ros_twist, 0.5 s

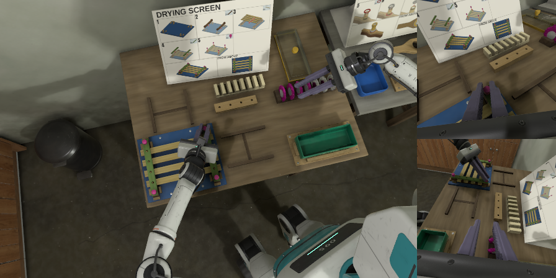R 546 -284 975, 25 68 -69, 94 -34 0, 30. L 641 51 863, 56 -53 -64, -68 -73 0, 15. Base. Camera 366 203 1921, 21 -13 -97, -54 -84 -1

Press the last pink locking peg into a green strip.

right_twist: {linear: {x: 0.000, y: 0.000, z: 0.000}, angular: {x: 0.00, y: 0.00, z: 0.00}}
right_gripper: {position: 0.030}
left_twist: {linear: {x: 0.007, y: -0.004, z: 0.023}, angular: {x: -0.02, y: -0.04, z: -0.01}}
left_gripper: {position: 0.000}
cmd_vel: {linear: {x: 0.000, y: 0.000}, angular: {z: 0.000}}
